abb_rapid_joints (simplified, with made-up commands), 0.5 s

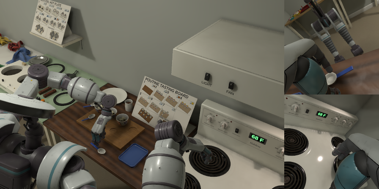R joints 109 122 -55 131 -101 92 -121, 341 -639 328, -1 0 -100, 63 -78 0, 119, tips 21 -14 152, 30 130 154, 6 130 155. L joints 126 20 -109 104 133 -81 -107, 508 -51 69, 1 0 -100, 100 0 1, 27, tips 21 -25 153, 22 -91 155, 9 -54 92. Torso joints 455. Camera -456 -780 1248, 74 34 -58, 41 -91 -1
T_ROB_R: MoveAbsJ [109.2,121.7,-55.2,131.5,-100.5,92.0,-120.6], v10, fine, tool0;
T_ROB_R: g_MoveTo 119.0;
T_ROB_R: Set_thumb [21.3,-13.6,151.9];
T_ROB_R: Set_index [29.9,129.6,153.6];
T_ROB_R: Set_middle [5.8,130.3,154.5];
T_ROB_L: MoveAbsJ [125.9,19.8,-108.8,103.7,132.7,-81.3,-107.2], v10, fine, tool0;
T_ROB_L: g_MoveTo 26.8;
T_ROB_L: Set_thumb [20.7,-25.3,153.3];
T_ROB_L: Set_index [22.0,-90.7,154.7];
T_ROB_L: Set_middle [8.9,-54.4,92.3];
Set_torso [454.6];

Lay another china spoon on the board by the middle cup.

T_ROB_R: MoveAbsJ [109.2,121.7,-55.5,131.6,-100.7,91.8,-120.5], v10, fine, tool0;
T_ROB_R: Set_thumb [21.2,-13.5,151.9];
T_ROB_R: Set_index [30.0,129.5,153.6];
T_ROB_L: MoveAbsJ [125.2,14.3,-108.0,104.8,131.0,-83.6,-111.0], v100, fine, tool0;
T_ROB_L: g_MoveTo 26.7;
T_ROB_L: Set_thumb [20.9,-25.1,153.3];
T_ROB_L: Set_index [22.2,-90.7,154.7];
T_ROB_L: Set_middle [8.9,-54.5,92.5];
Set_torso [456.0];
